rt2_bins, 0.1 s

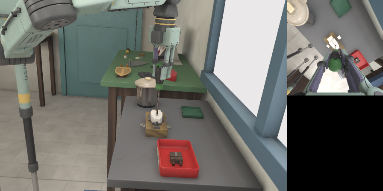R 682 147 916, 0 0 -100, 94 -33 0, 28. Base. Camera 879 -623 1123, -29 89 -35, 94 33 6

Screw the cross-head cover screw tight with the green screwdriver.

0 128 128 128 128 128 86 216 128 128 128
